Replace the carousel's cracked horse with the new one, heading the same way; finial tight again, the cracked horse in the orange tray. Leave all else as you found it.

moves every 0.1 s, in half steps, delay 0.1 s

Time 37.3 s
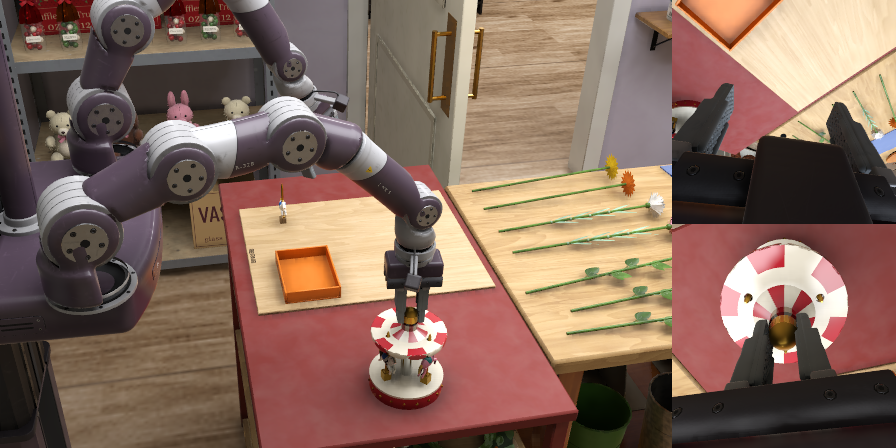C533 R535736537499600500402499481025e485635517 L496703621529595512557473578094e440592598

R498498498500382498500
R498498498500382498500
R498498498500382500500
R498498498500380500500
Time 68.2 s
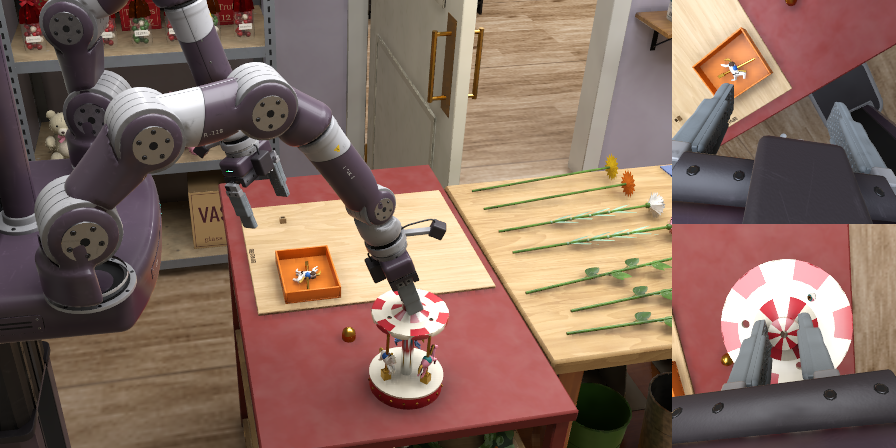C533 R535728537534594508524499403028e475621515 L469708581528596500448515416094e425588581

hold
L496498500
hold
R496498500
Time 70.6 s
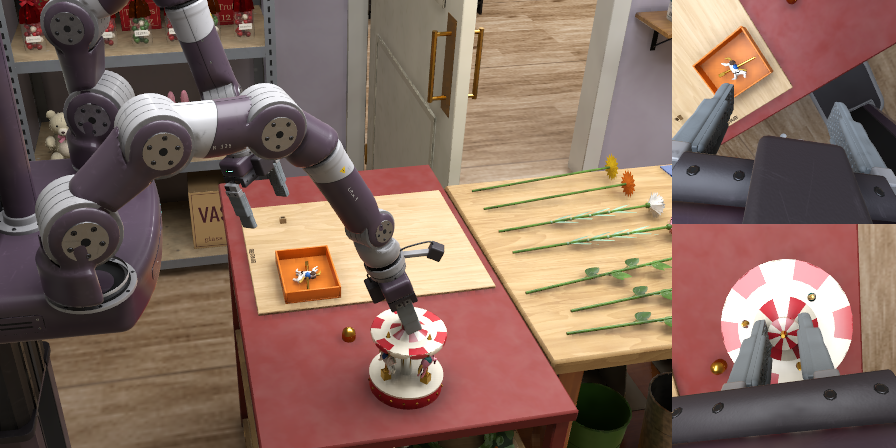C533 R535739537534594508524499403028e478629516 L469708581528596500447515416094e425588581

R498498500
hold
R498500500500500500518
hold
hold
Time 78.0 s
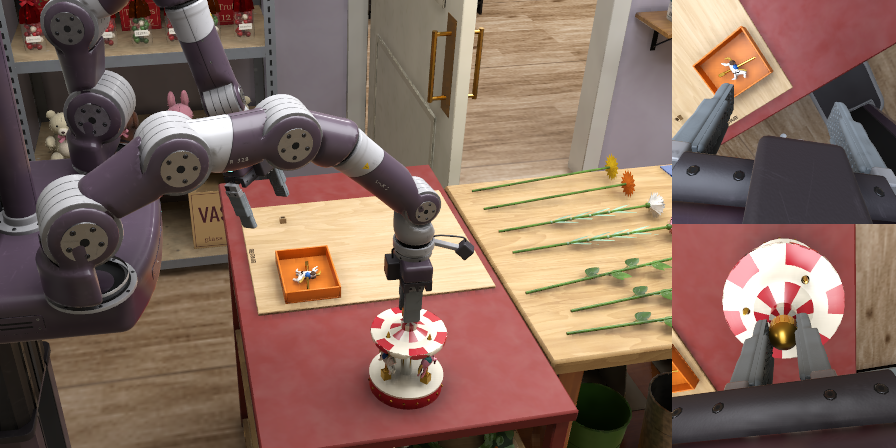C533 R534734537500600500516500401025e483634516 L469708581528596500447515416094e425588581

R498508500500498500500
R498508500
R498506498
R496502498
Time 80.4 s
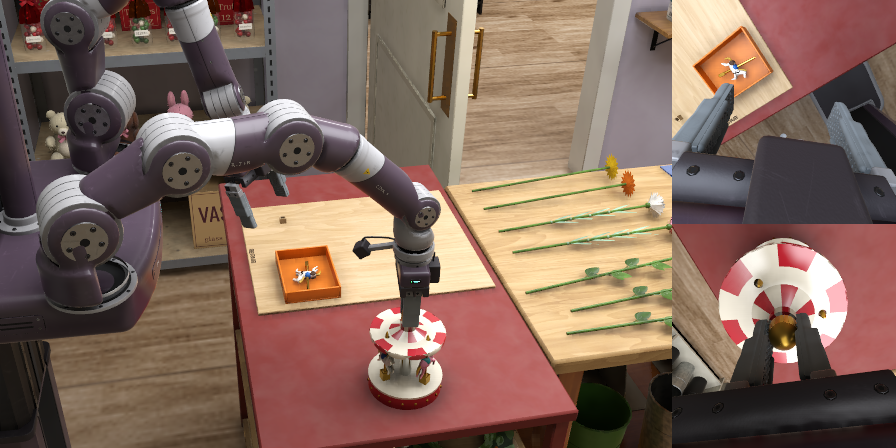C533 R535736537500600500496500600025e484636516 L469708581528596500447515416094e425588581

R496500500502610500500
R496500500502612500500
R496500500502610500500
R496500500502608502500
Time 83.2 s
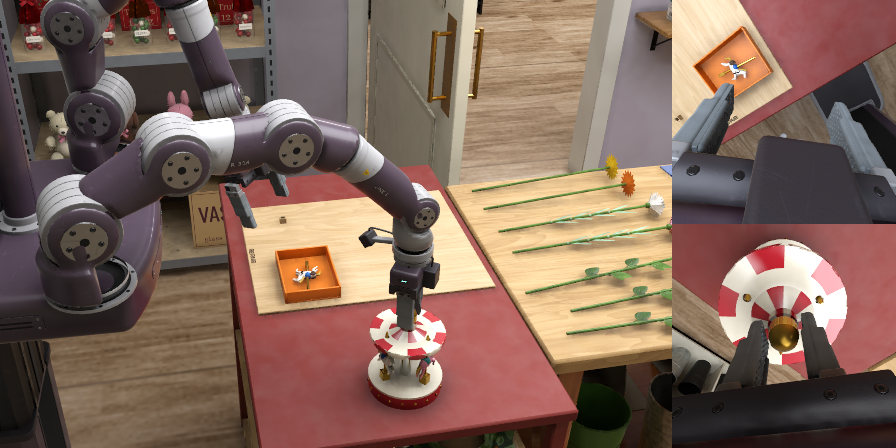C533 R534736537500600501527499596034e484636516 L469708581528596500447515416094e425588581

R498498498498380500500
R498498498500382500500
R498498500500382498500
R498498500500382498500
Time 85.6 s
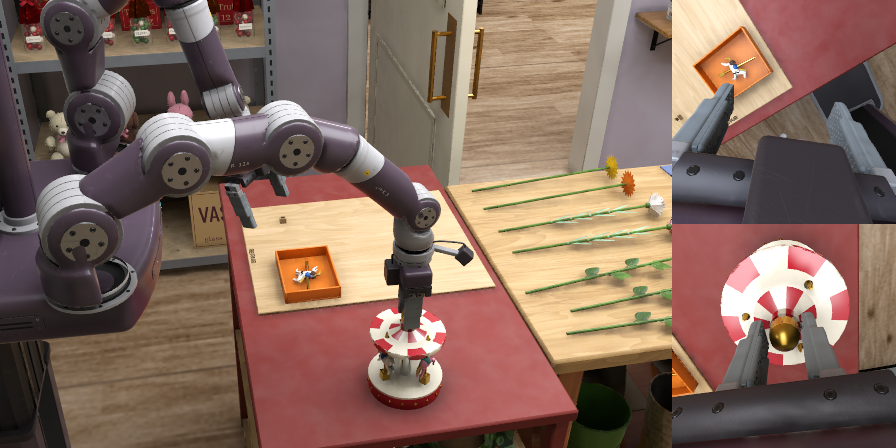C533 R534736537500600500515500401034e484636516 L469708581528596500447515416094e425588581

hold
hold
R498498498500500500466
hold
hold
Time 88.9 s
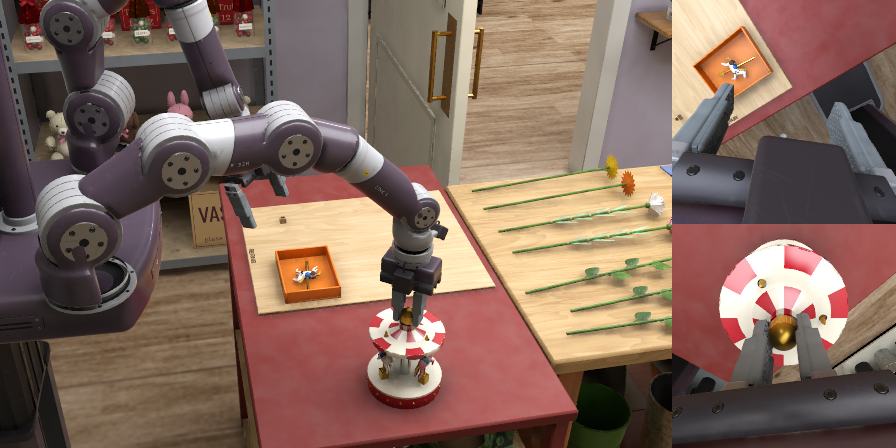C533 R534736537500600500585500447026e484636516 L469708581528596500447515416094e425588581

R498498498500544500500
R498498498500510500510
R498498498500500500508
hold
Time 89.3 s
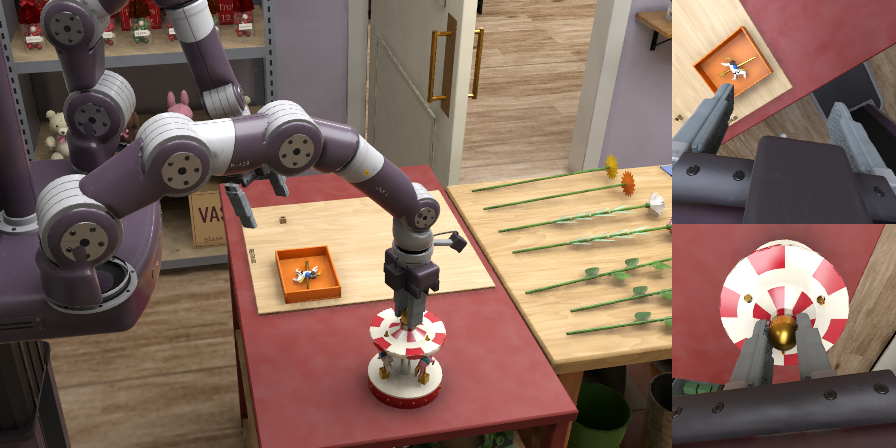C533 R534736537500600500556500417028e484636516 L469708581528596500447515416094e425588581

hold
R498498500500474500500
R498498500500426500500
R498498500500392498500
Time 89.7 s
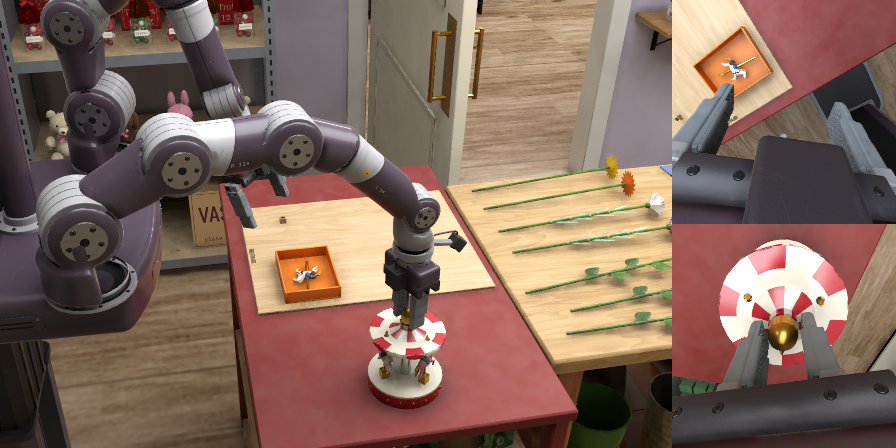C533 R534736537500600500562500422034e484636516 L469708581528596500447515416094e425588581

R498498498500382498500
R496498498500382500500
R496498498500382500500
R498498500500380500500
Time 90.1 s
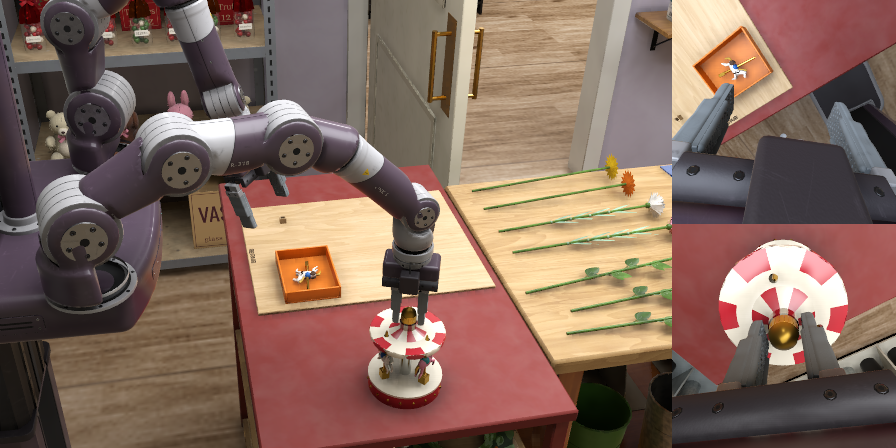C533 R534736537500600500600500495034e484636516 L469708581528596500447515416094e425588581

R498500500500382500500
R498500500500380498500
R498498498500382498500
R498496498498382498500
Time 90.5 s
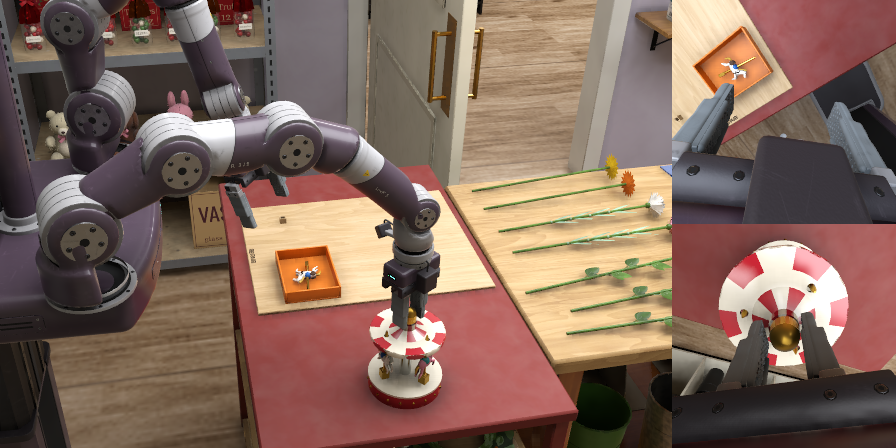C533 R534737537500600501574500568034e484636516 L469708581528596500447515416094e425588581

R498498498498380498500
R498498500498382500500
R498498500500382500500
R498498500500382500500
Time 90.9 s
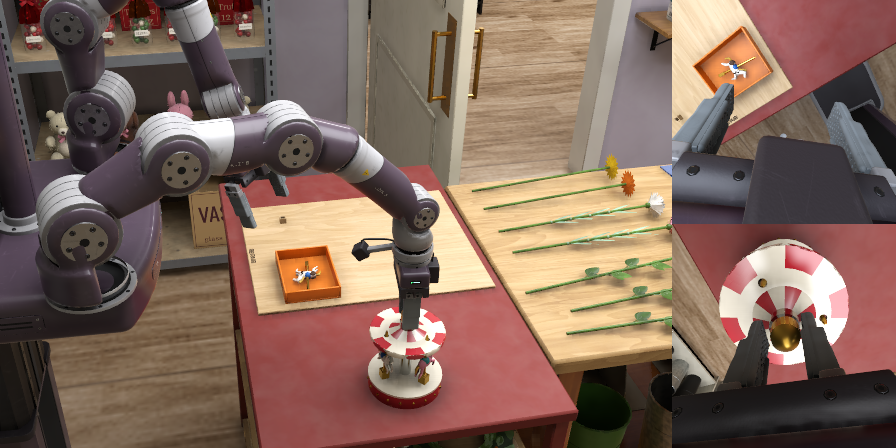C533 R534736537500600500482500598034e484636516 L469708581528596500447515416094e425588581

R498498498498382498500
R496498498498382498500
R496498500500384500500
R498498500500382500500
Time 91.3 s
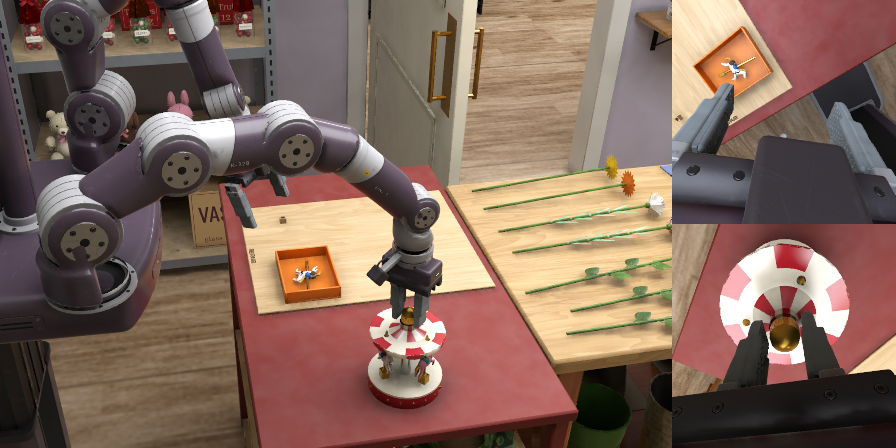C533 R534736537500600500412500547034e483636516 L469708581528596500447515416094e425588581

R500498498500380498500
R498498498500382498500
R498498498498382498500
R498498500498382498500
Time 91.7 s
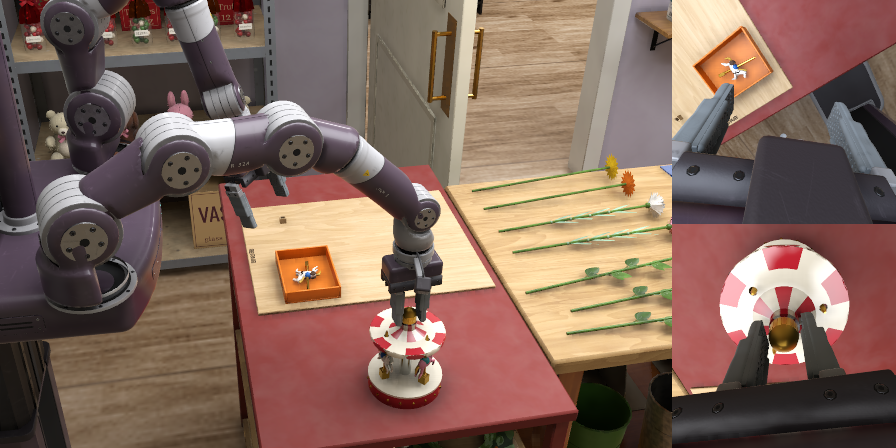C533 R534736537500600501408500460034e484636516 L469708581528596500447515416094e425588581

R498498500500382498500
R498498500500382500500
R498498498500382500500
R498498498500408498500
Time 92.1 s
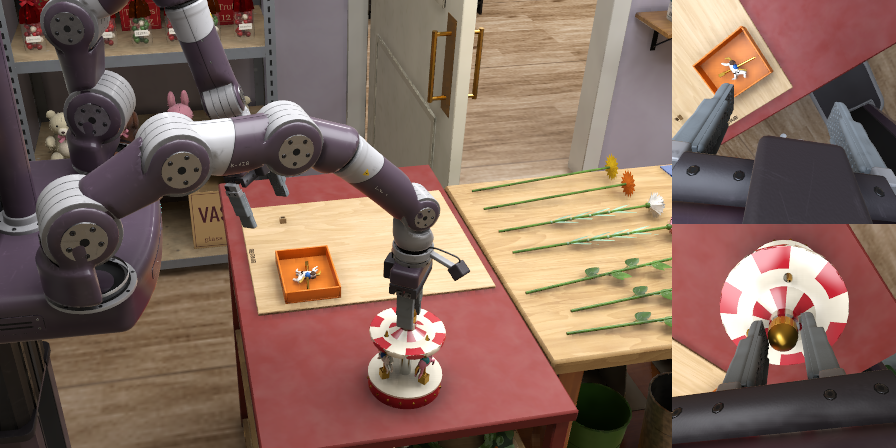C533 R534736537500600500474500404034e484636516 L469708581528596500447515416094e425588581

R498498498500458498500
R496498500500490500500
hold
hold
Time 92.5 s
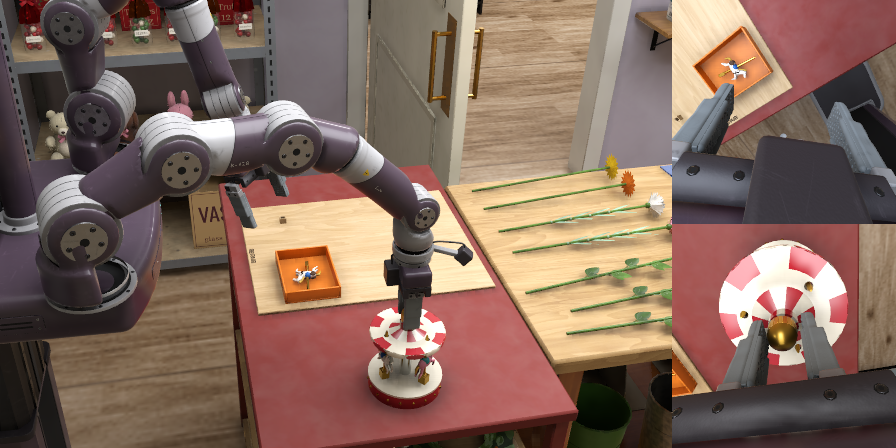C533 R534736537500600500515500401034e483636516 L469708581528596500447515416094e425588581

R498498500500500500466
hold
hold
hold
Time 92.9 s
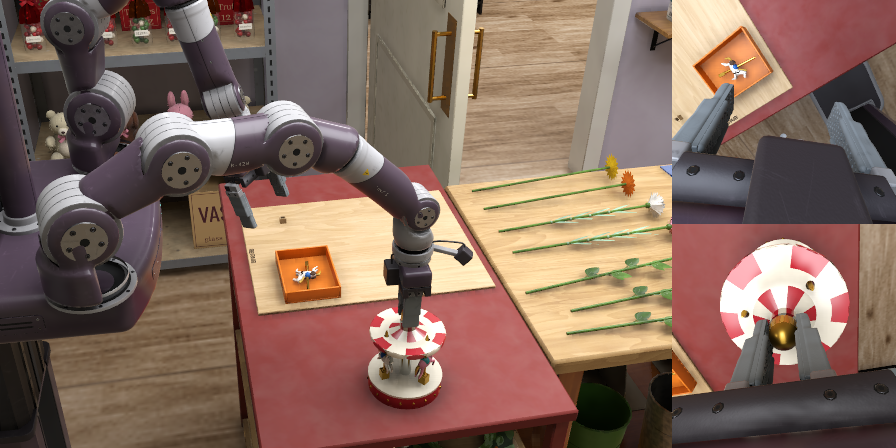C533 R534736537500600500516500401025e483636516 L469708581528596500447515416094e425588581

R498498498500528500500
R498498498502576500500
R498498498502608500500
R498498498502616500500
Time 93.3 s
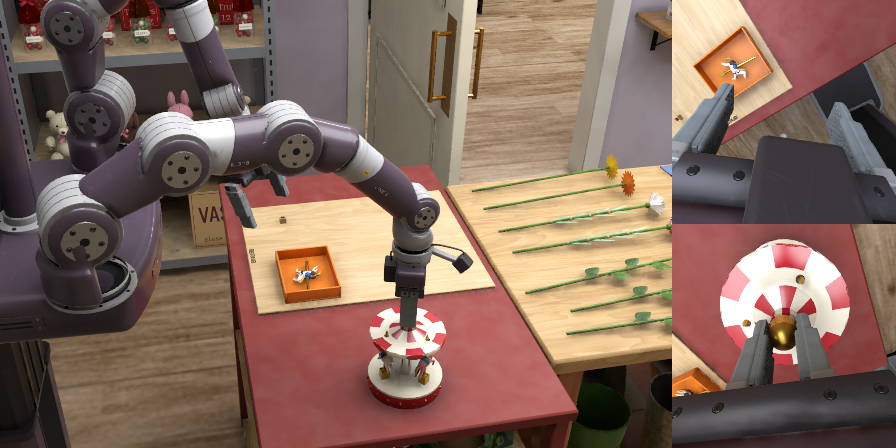C533 R534736537500600500478500402025e483636516 L469708581528596500447515416094e425588581

R498498498502618500500
R498498498502618500500
R498498498502618502500
R496500498502618502500
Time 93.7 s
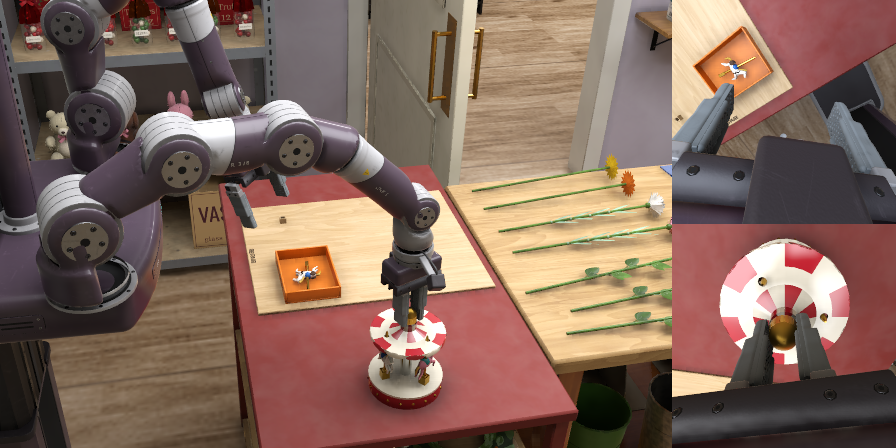C533 R534736537500600500410500455025e483636516 L469708581528596500447515416094e425588581

R496498498500620500500
R496498498500618502500
R496498500502620502500
R496498500502618502500
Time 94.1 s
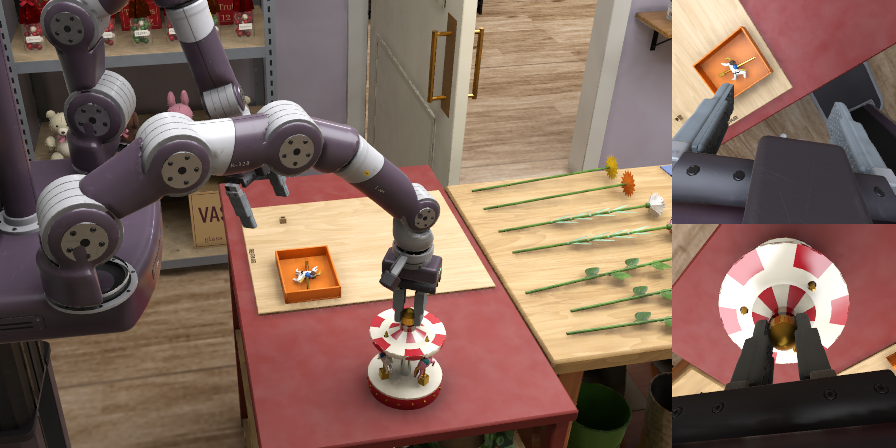C533 R534736537500600500405500532025e483636516 L469708581528596500447515416094e425588581

R496498500502618502500
R496498500502620502500
R496498500502620502500
R496498500502618502500
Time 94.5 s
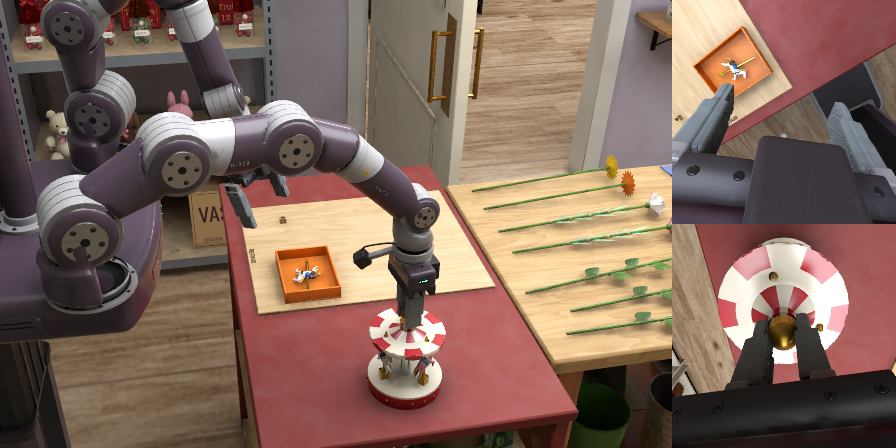C533 R534736537500600500466500594025e483636516 L469708581528596500447515416094e425588581

R496498500502620502500
R496498500502618500500
R498498502502618500500
R498498502502620500500
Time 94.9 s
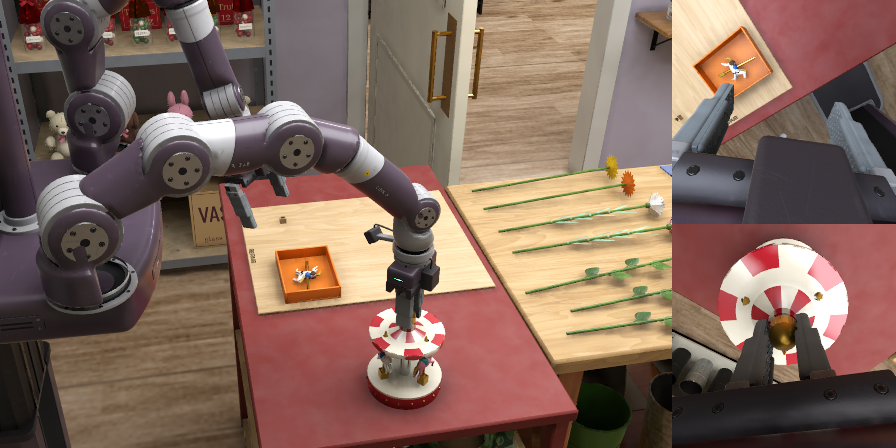C533 R534736537500600499562501579025e484636516 L469708581528596500447515416094e425588581

R498498502502620500500
R498498500502618500500
R500498500502618498500
R500498500502618500500
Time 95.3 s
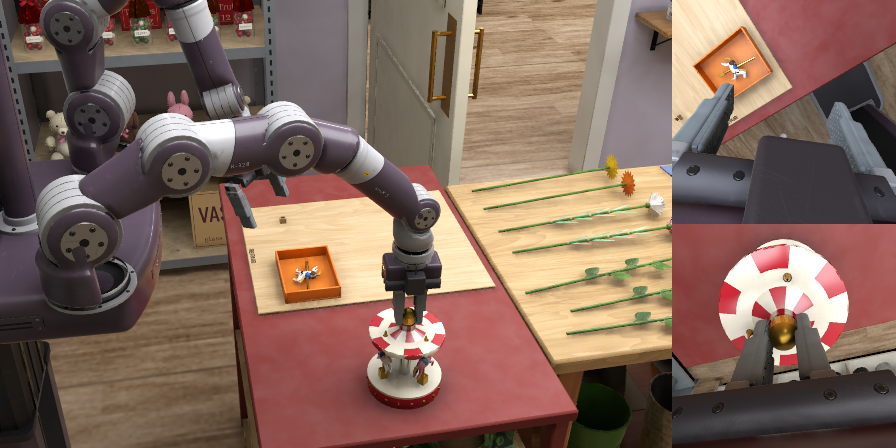C533 R534737537499600500600501500025e484637516 L469708581528596500447515416094e425588581

R500498502502618500500
R500498500500618500500
R498498500500592500500
R498498500500542500500
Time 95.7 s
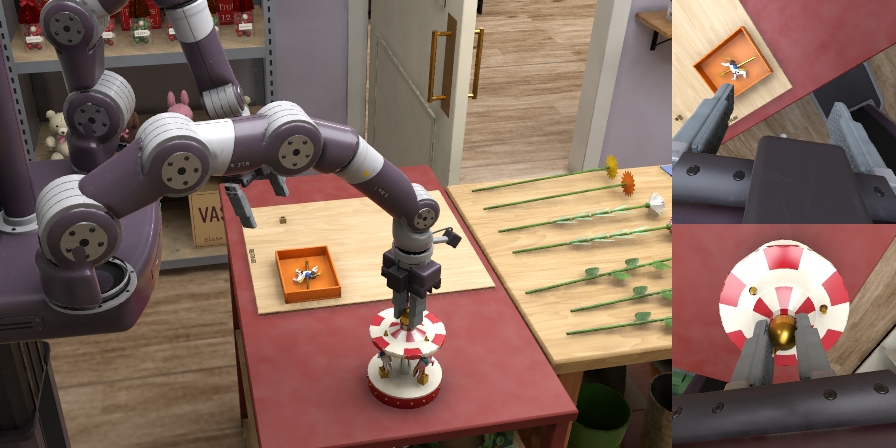C533 R534737537500600500571500429025e484636516 L469708581528596500447515416094e425588581

R498498498500512500510
R498498498500502500509
hold
hold
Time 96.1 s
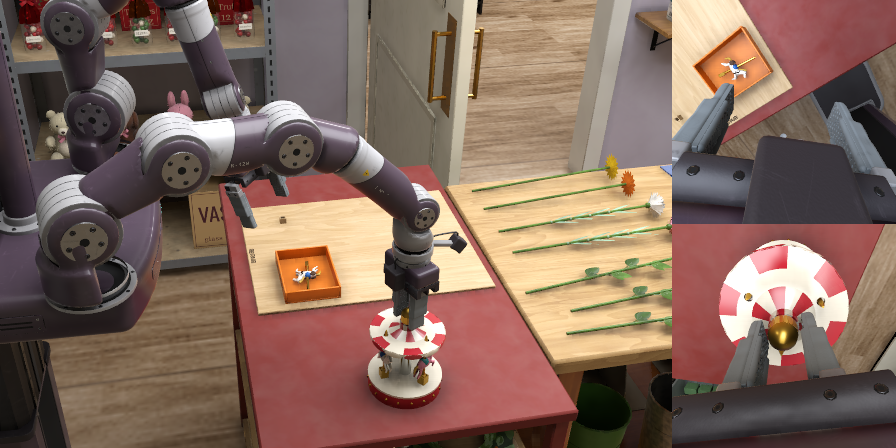C533 R534737537500600500556500417034e484636516 L469708581528596500447515416094e425588581

R498498500500472500500
R498498500500424500500
R498498500500392498500
R498498498500382498500
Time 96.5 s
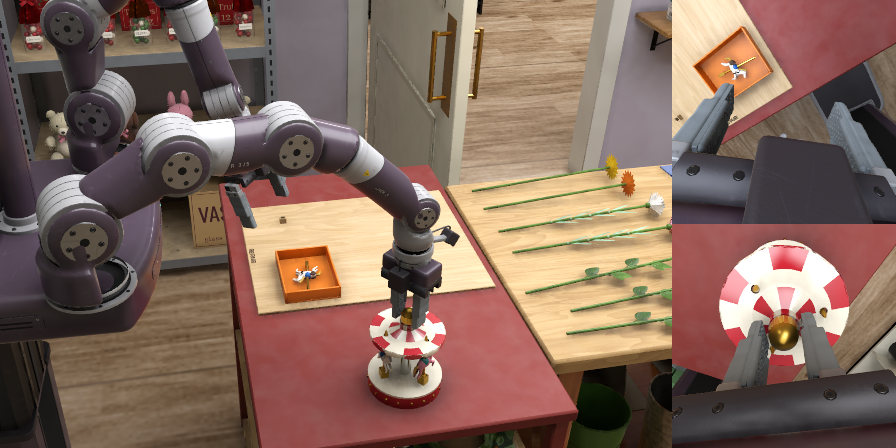C533 R534737537500600500582500443034e484636516 L469708581528596500447515416094e425588581

R498498498500380500500
R498498498500382500500
R498498500500384498500
R498498500500380498500
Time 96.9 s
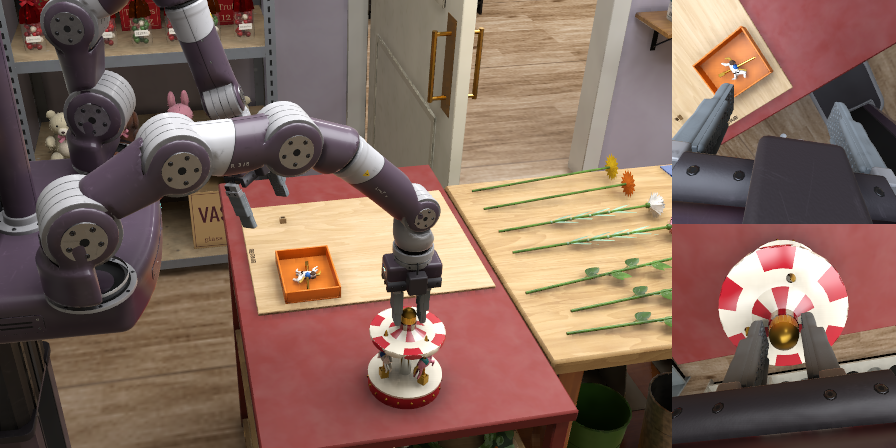C533 R534736537500600501598500517034e484636516 L469708581528596500447515416094e425588581

R496498500498380500500
R498498498498384500500
R498500498500382498500
R498500498500382498500
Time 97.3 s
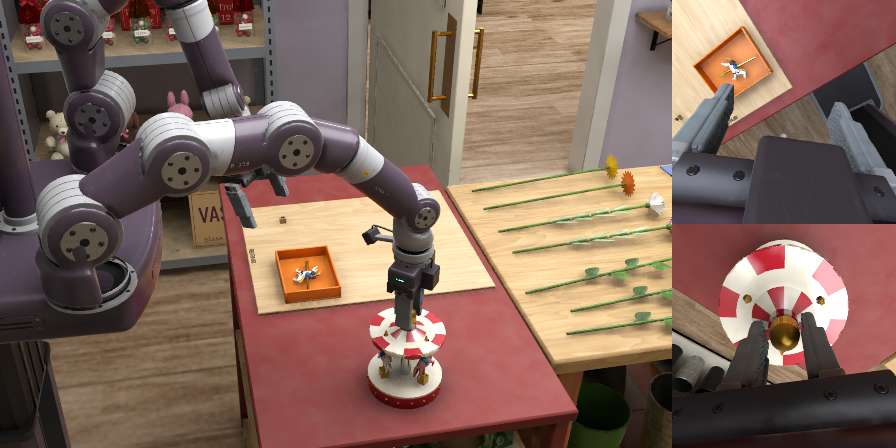C533 R534736537500600500547500588034e484636516 L469708581528596500447515416094e425588581

R498498498498382500500
R498496500498382500500
R498498500500382500500
R498498500500382498500
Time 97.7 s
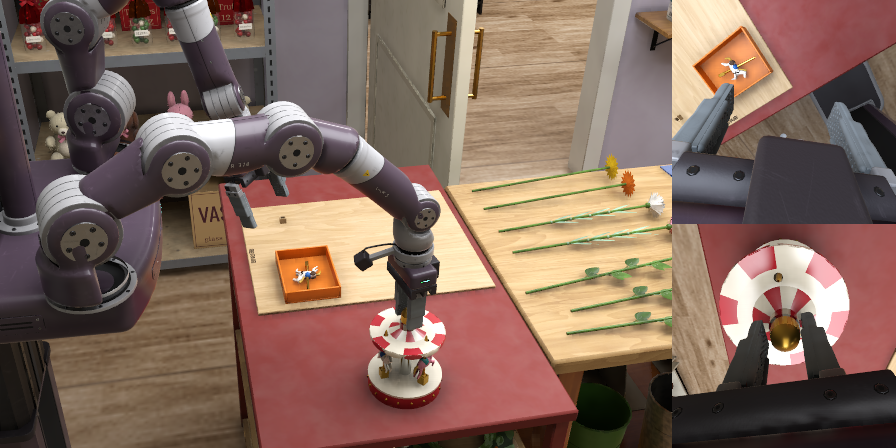C533 R534737537500600500450500587034e484637516 L469708581528596500447515416094e425588581

R498498498500382498500
R496498498500380498500
R498498500498382498500
R498498500498382498500
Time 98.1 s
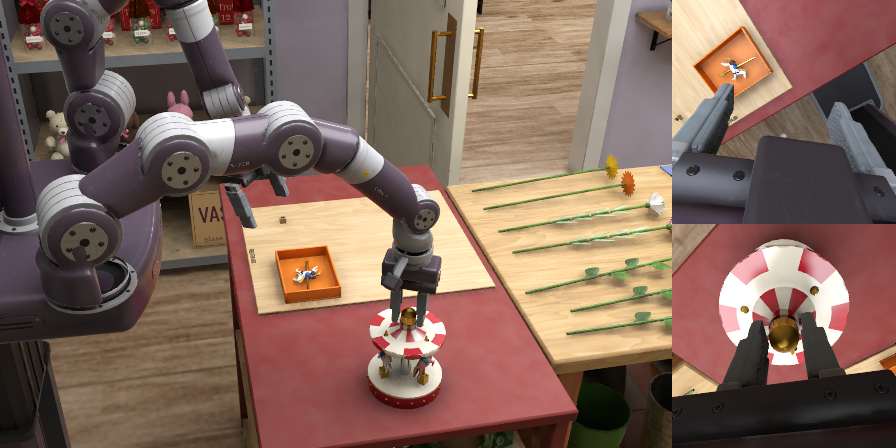C533 R534737537500600501401500516034e484636516 L469708581528596500447515416094e425588581

R498498500498380500500
R498498498500380500500
R498498498500380498500
R498498498500380498500
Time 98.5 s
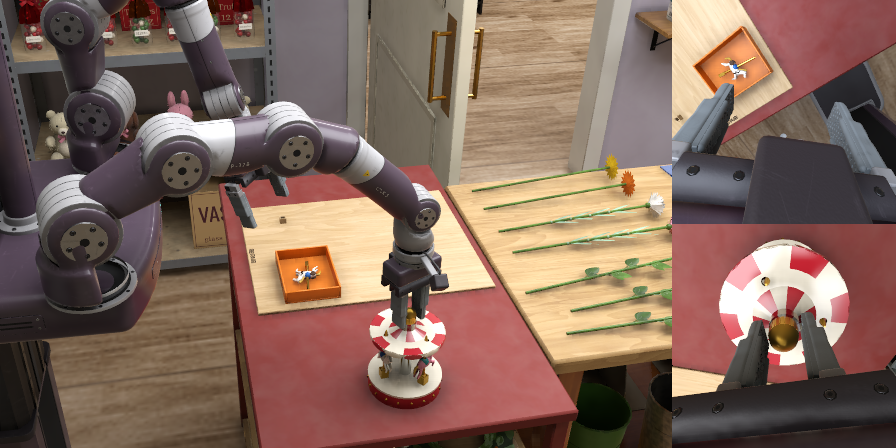C533 R534737537500600501426500433034e484637516 L469708581528596500447515416094e425588581

R498498500500382498500
R498498500500382498500
R498498500500408500500
R498498498500456500500
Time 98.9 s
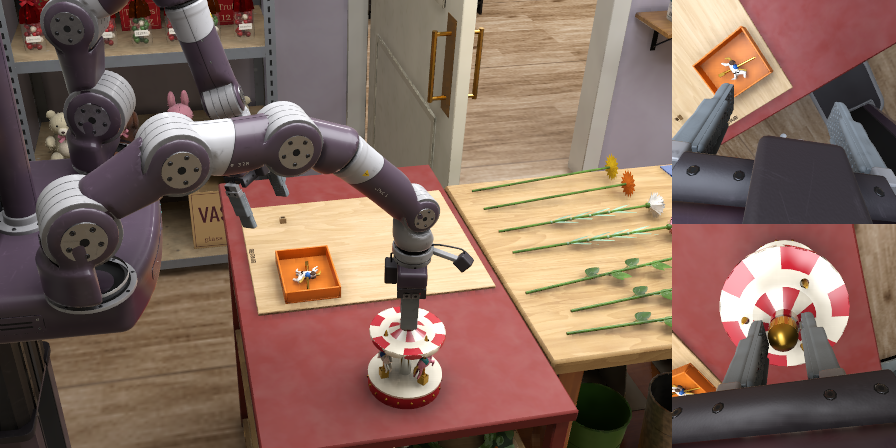C533 R534737537500600501505501400034e483636516 L469708581528596500447515416094e425588581

R498498498
hold
R496498500500500500500
hold
R498498500500500500466
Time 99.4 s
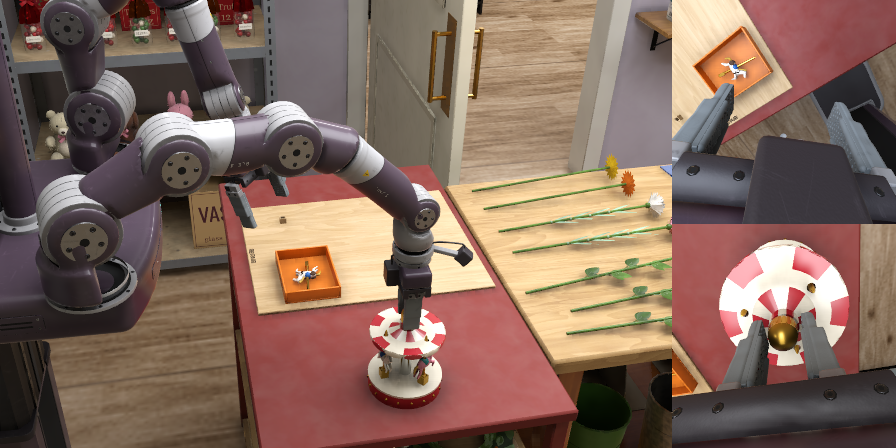C533 R534737537500600501515501401034e484636516 L469708581528596500447515416094e425588581

hold
hold
hold
R498498498500528500500
R498498498500574500500
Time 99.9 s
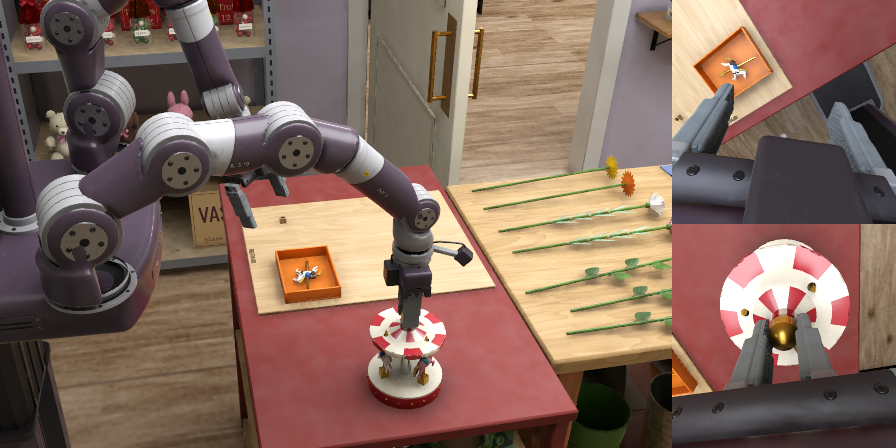C533 R534737537500600501515501401026e484637516 L469708581528596500447515416094e425588581

R498498498500606500500
R498498498500616500500
R498498498500618500500
R498498498502620502500
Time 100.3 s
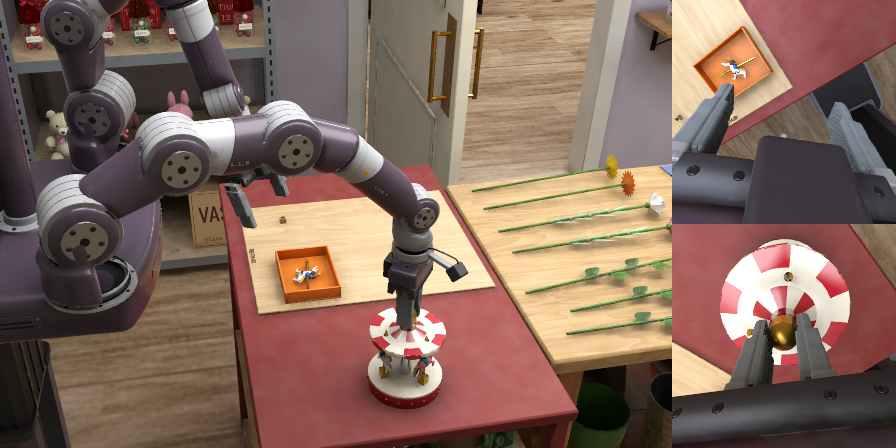C533 R534737537500600500448500414026e483636516 L469708581528596500447515416094e425588581

R498498498502618502500
R498498498502618500500
R498498498500620500500
R496498498500618502500
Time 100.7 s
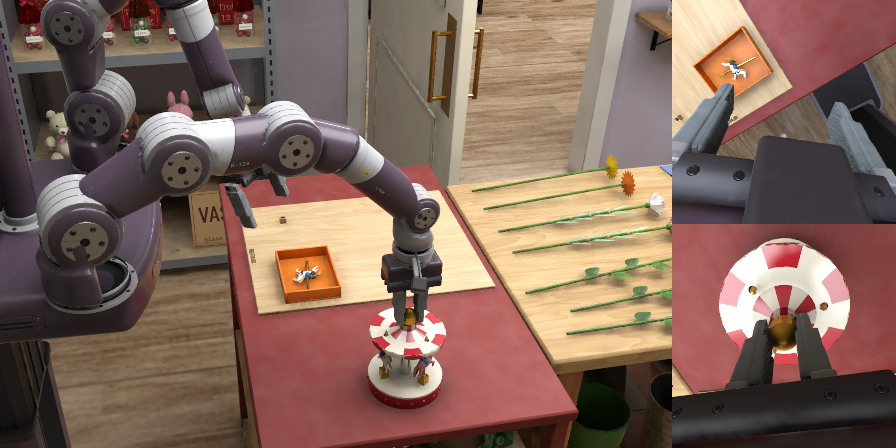C533 R534737537500600500401500488026e483636516 L469708581528596500447515416094e425588581

R496498498502618502500
R496498498502620502500
R496498498502618502500
R496498498502620502500
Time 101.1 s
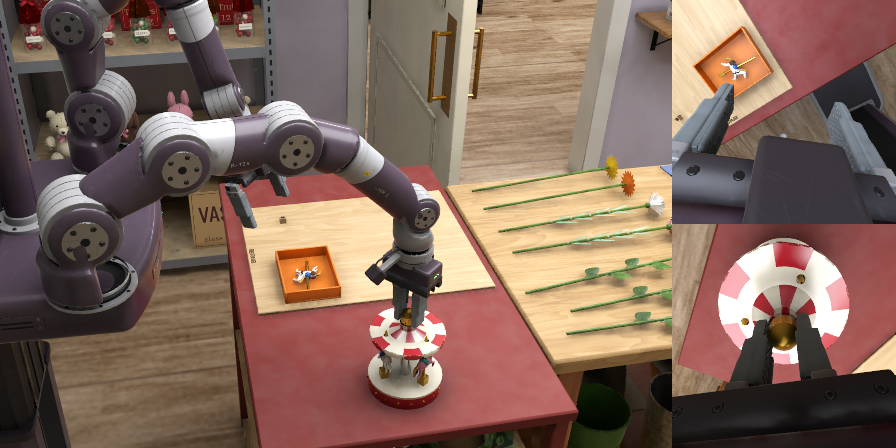C533 R534737537500600500429500570026e483636516 L469708581528596500447515416094e425588581

R496498498502618502500
R496498500502618502500
R496498500502618502500
R496498500502618500500
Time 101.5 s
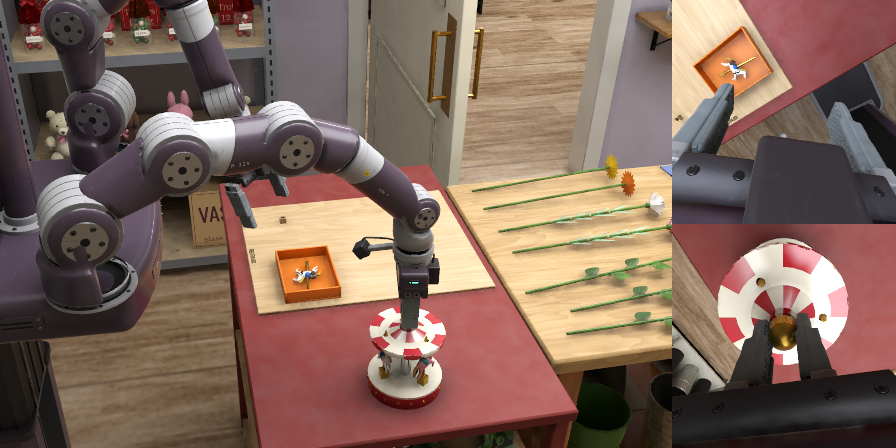C533 R534737537500600500511500599026e484637516 L469708581528596500447515416094e425588581

R496498500502618500500
R496498500502618500500
R498498500502618500500
R498498500502620500500
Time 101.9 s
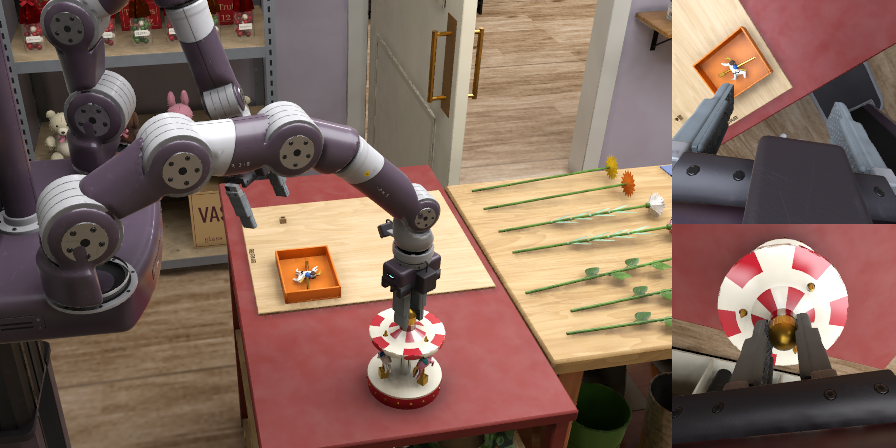C533 R534737537500600500584500554026e484637516 L469708581528596500447515416094e425588581

R498498500502620500500
R498498500502618500500
R498498500502618500500
R500498500502618500500
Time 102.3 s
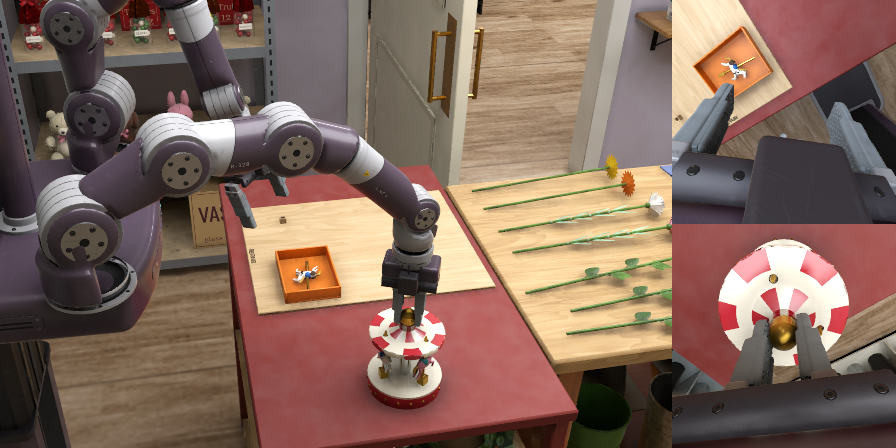C533 R534737537500600500594500467026e484637516 L469708581528596500447515416094e425588581

R500498500502592500500
R500498500500544500500
R498498500500510500510
R498498500500500500508
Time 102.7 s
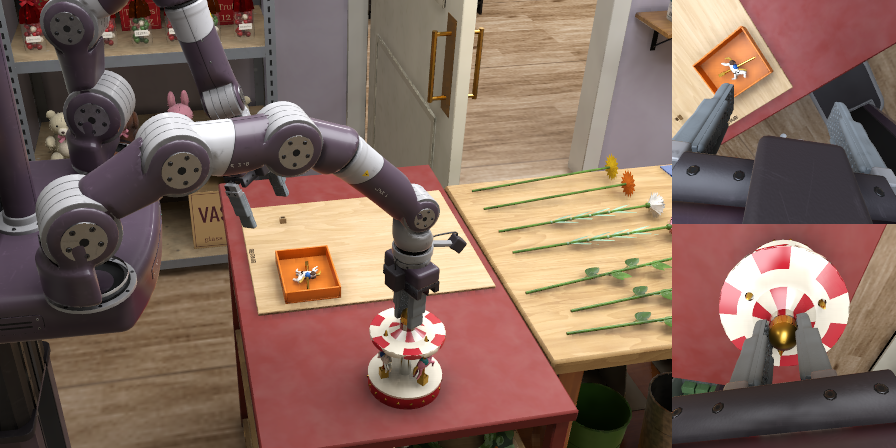C533 R534737537500600500556500417026e484637516 L469708581528596500447515416094e425588581

R498500500500500500500
hold
R498498498500476500500
R496496498500434500500
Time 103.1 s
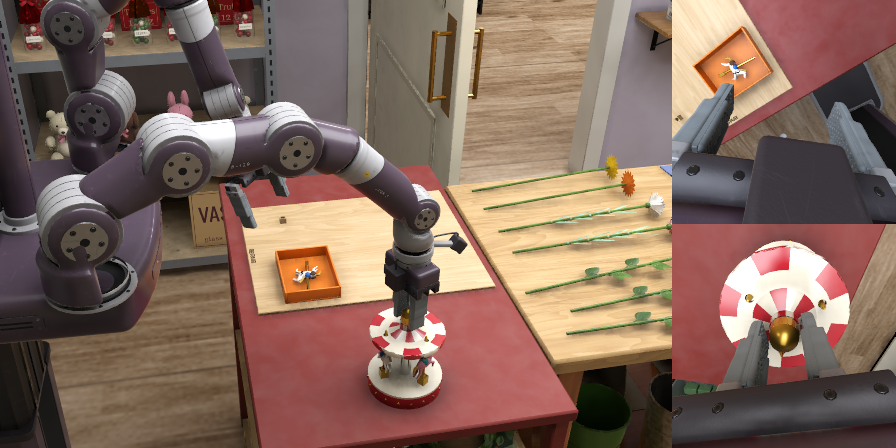C533 R534737537500600500556500417034e484637516 L469708581528596500447515416094e425588581

R496498498500408498500
R498498500500400498500
R498498500500396500500
R498498498500396500500
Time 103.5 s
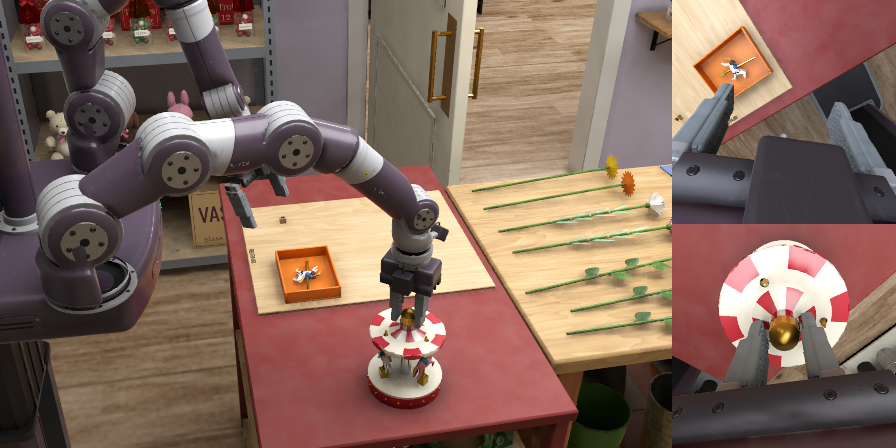C533 R534737537500600500593500464034e483636516 L469708581528596500447515416094e425588581

R498498498500398500500
R498498500500396498500
R498498500500396498500
R498498498498398500500
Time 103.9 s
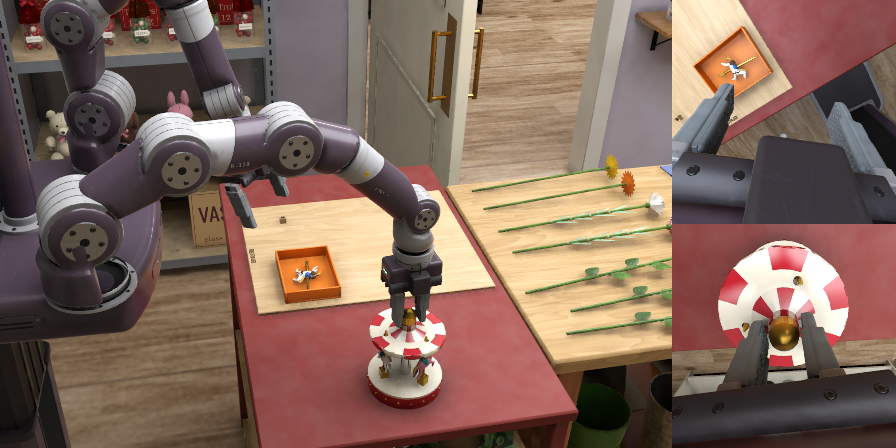C533 R534737537500600501591500541034e483636516 L469708581528596500447515416094e425588581

R498498498498396500500
R498498500500398500500
R498498500500398498500
R498498498500398498500
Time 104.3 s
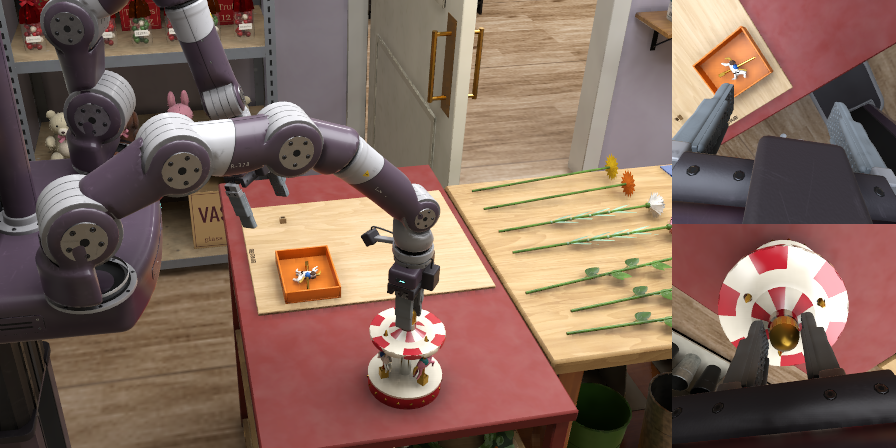C533 R534737537500600500545500589034e484637516 L469708581528596500447515416094e425588581

R496498498500422500500
R498498498500462500500
hold
R498498500
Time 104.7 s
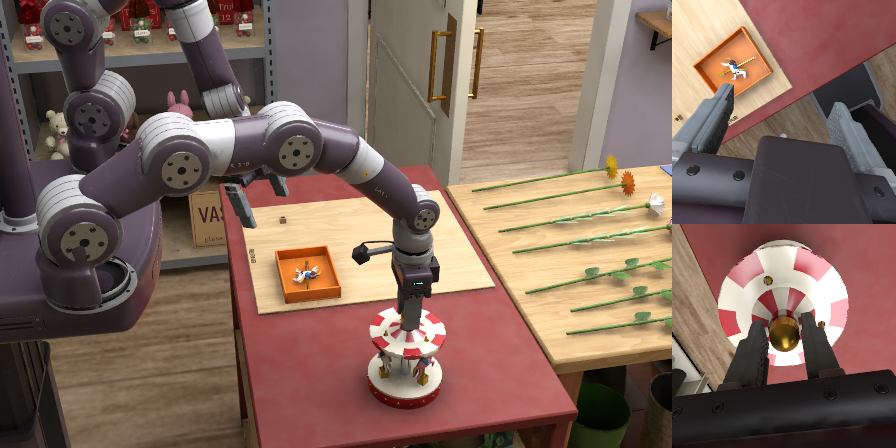C533 R534737537500600501483499599034e484636516 L469708581528596500447515416094e425588581

hold
R498498500500500500466
hold
hold
